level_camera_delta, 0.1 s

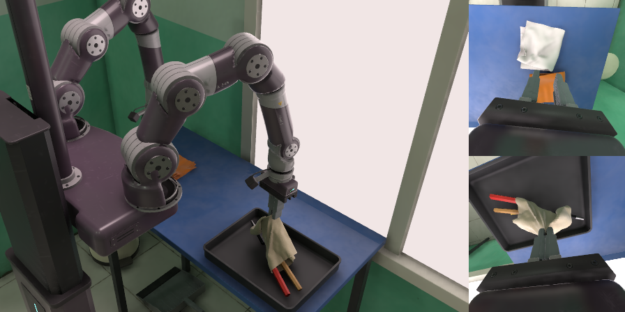R 125 899 1010, -4 100 -4, -65 0 76, 4. L -254 910 1338, -12 99 -12, -60 2 80, 30. Base. Camera 1041, 1 58 82, 100 -1 0

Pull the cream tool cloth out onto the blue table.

R500500500500500500496 B500500500
